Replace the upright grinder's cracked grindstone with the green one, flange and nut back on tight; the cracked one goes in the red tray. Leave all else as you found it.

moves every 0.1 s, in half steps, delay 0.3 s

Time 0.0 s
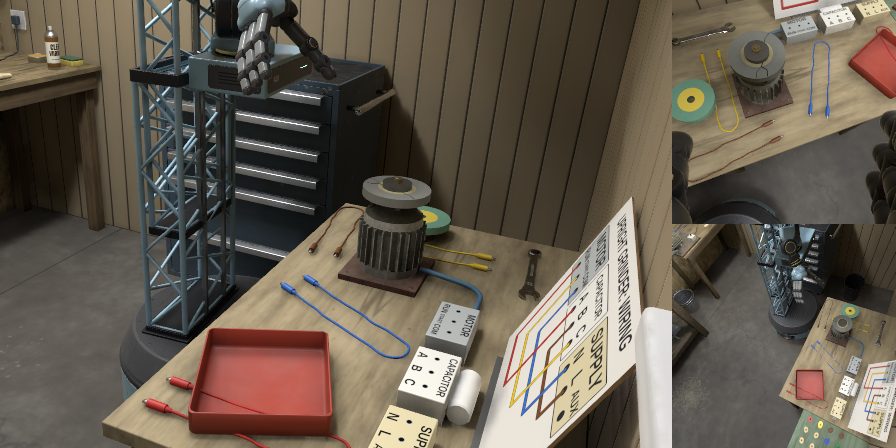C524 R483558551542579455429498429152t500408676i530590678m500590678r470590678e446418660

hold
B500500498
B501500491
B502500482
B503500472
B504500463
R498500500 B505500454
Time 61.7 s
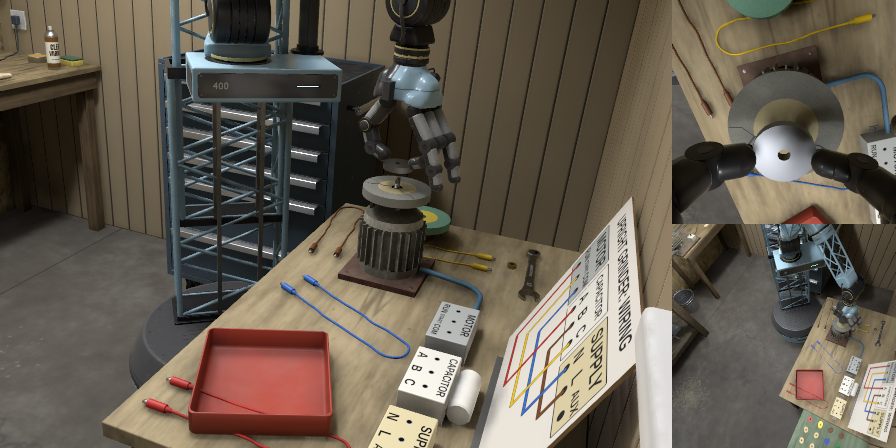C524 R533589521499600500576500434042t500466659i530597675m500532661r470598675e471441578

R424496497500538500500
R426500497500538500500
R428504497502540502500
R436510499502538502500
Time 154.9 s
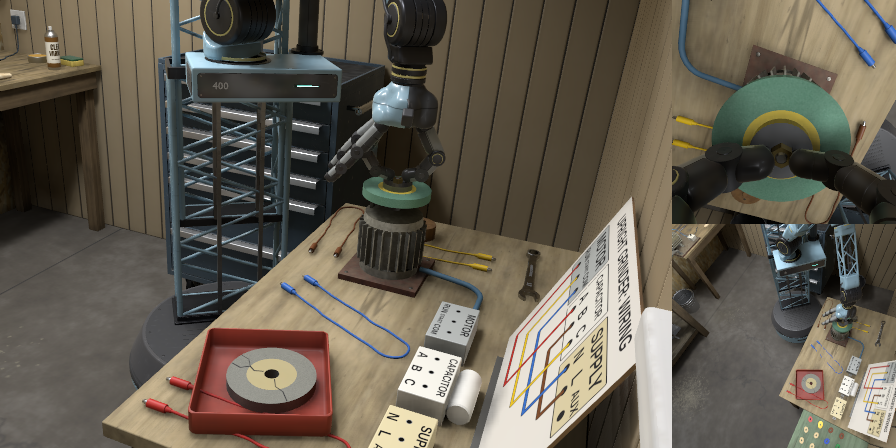C524 R534597521500600499402500518010t500480657i530615665m500514659r470617663e506445597

R498502500500542500500t500508496i500494504m500488494r500492505
Ri500495503m500486493r500492505
Ri500499501r500492505
Ri500498501r500492504
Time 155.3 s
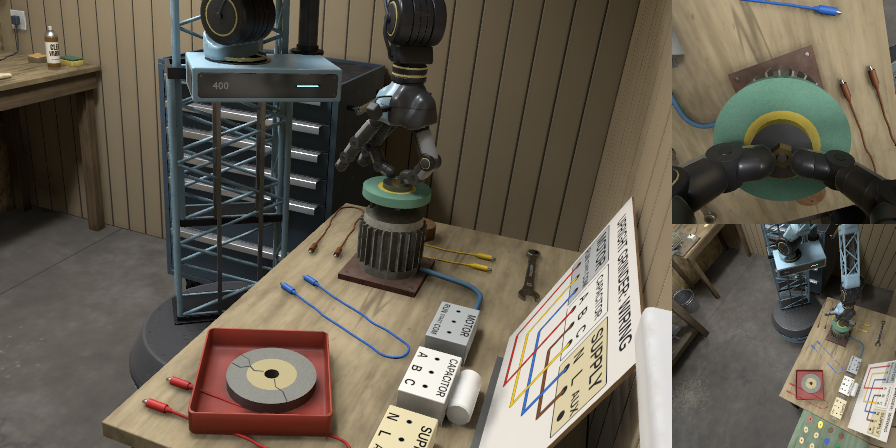C524 R534597521500600500431500572011t500480658i530611668m500515660r470607669e513447602

R500500500i500497502
Ri500498501r500496502
Ri500498501r500497501
hold
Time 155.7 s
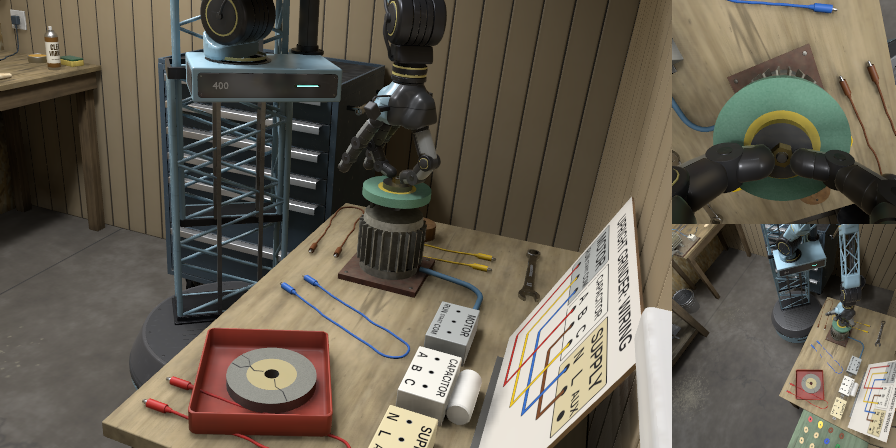C524 R534597521500600500432500573011t500480658i530606671m500515660r470598675e513447602

Rt500507497m500489494r500499500
R498502500t500503499m500496498r500501500
Rt500499500i500501499m500500501
R498504500m500501500r500501500
Rt500499500
Rt500498500i500501500m500502500
Rt500496500m500504500
Rt500493500i500505497m500508500r500508496
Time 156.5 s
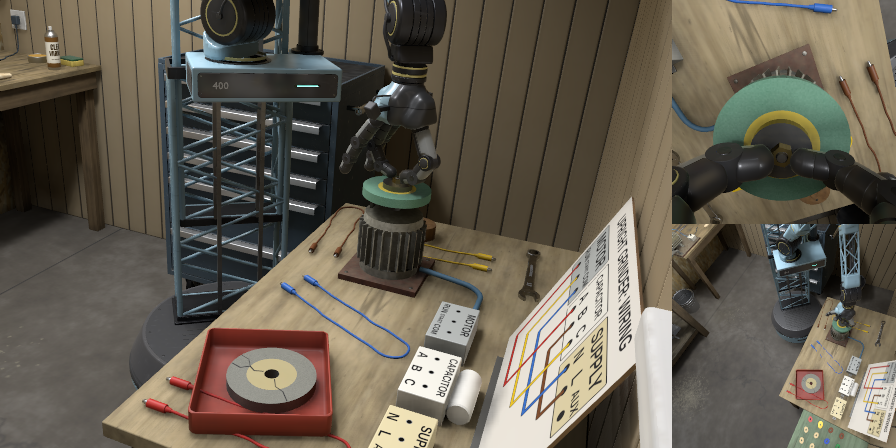C524 R534597521500600500432500573012t500480658i530604672m500515660r470596676e513447602

Ri500511492m500506500r500517490
Rt500498500r500520487
Rt500501500i500512491r500516489
Ri500510492r500512491
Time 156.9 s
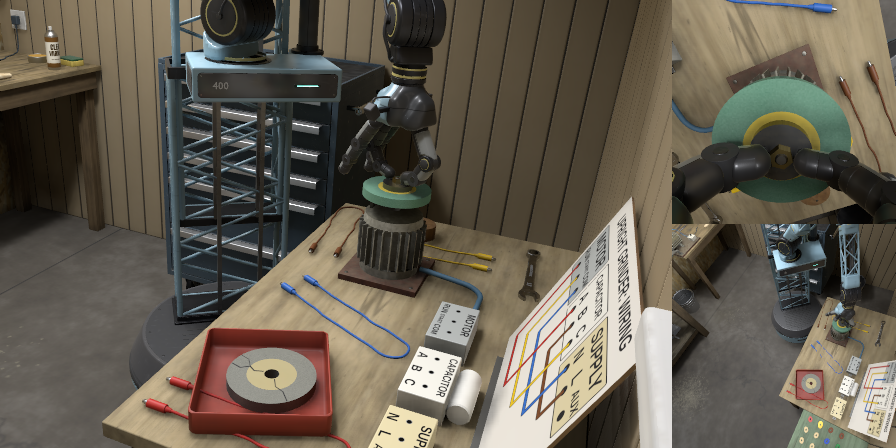C524 R534597521500600500432500573019t500476658i530606671m500519660r470597676e513447602

R500496500r500508494
R500482500i500505496r500506495
R506466502r500504497
R536466506500496500500r500503498
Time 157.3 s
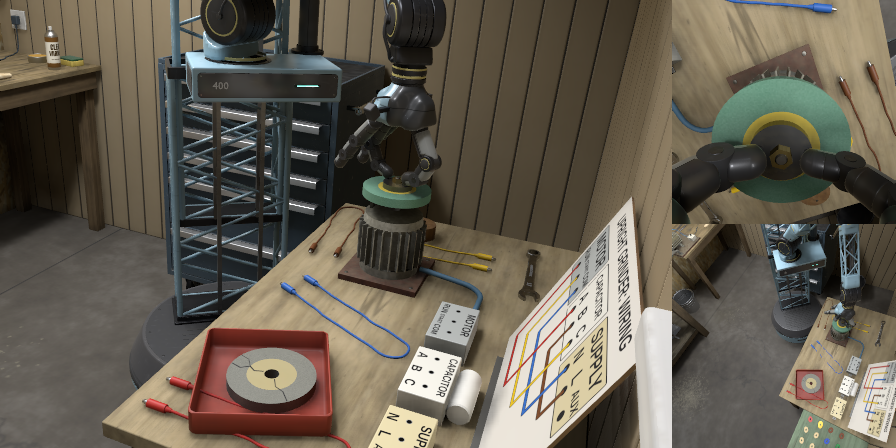C524 R534597521500600500432500573025t500475657i530620661m500523660r470618662e513447602

R574478511500492500500
R604490515500488500500
R614494517500486500500i500501499
R614496519500486500500
